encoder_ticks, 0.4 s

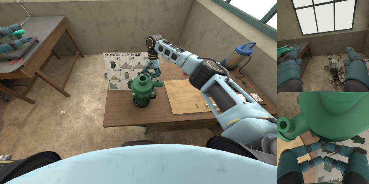R joints 75 15 -75 51 83 -103 -27, 536 -123 192, -30 1 -95, 43 89 -12, 7, tips 19 -11 110, 19 11 109, -19 8 108, -19 -8 109. L joints -7 47 47 137 -128 60 -83, 477 426 527, 100 4 -7, 3 -99 -14, 112, tips 19 66 131, 19 -66 131, -19 -66 131, -19 66 131. Torso joints 769. Base. Camera 123 -4 675, 53 -4 -85, -8 -100 0
2906,2215,1190,2631,2993,875,1741,7,19,-11,110,19,11,109,-19,8,108,-19,-8,109,1967,2584,2584,3608,595,2730,1100,112,19,66,131,19,-66,131,-19,-66,131,-19,66,131,769,0,0,2048

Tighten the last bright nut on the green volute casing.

2907,2202,1192,2612,2989,876,1604,0,19,-6,106,19,5,106,-19,3,106,-19,-3,105,1968,2584,2582,3607,594,2729,1100,112,19,66,131,19,-66,131,-19,-66,131,-19,66,131,769,0,0,2048
